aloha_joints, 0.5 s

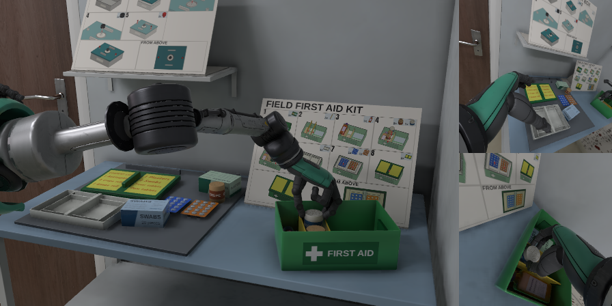R joints 46 110 -52 87 70 -60 76, 369 -739 76, 0 -1 -100, 16 -99 1, 35, tips 15 21 124, 24 71 126, 6 70 125, -11 43 56, -22 42 51. L joints 55 40 -15 133 75 -75 72, 439 34 289, -10 -83 -55, -98 17 -7, 96, tips 15 12 123, 21 -106 124, 4 -106 125, -13 -107 122, -28 -104 102. Torso joints 168. Base. Camera -598 -711 507, 94 16 -29, 16 -99 -1
[0.952, 0.692, -0.256, 2.328, 1.307, -1.305, 1.252, 1.00, 0.015, 0.012, 0.123, 0.021, -0.106, 0.124, 0.004, -0.106, 0.125, -0.013, -0.107, 0.122, -0.028, -0.104, 0.102, 0.794, 1.916, -0.909, 1.511, 1.227, -1.049, 1.335, 0.36, 0.015, 0.021, 0.124, 0.024, 0.071, 0.126, 0.006, 0.070, 0.125, -0.011, 0.043, 0.056, -0.022, 0.042, 0.051, 0.168, 0.000, 0.000, 0.000]

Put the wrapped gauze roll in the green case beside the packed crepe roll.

[0.952, 0.692, -0.256, 2.328, 1.307, -1.305, 1.252, 1.00, 0.015, 0.012, 0.123, 0.021, -0.106, 0.124, 0.004, -0.106, 0.125, -0.013, -0.107, 0.122, -0.028, -0.104, 0.102, 0.799, 1.918, -0.920, 1.514, 1.235, -1.029, 1.333, 0.21, 0.016, 0.030, 0.123, 0.023, 0.067, 0.124, 0.006, 0.066, 0.124, -0.010, 0.043, 0.056, -0.022, 0.042, 0.051, 0.168, 0.000, 0.000, 0.000]
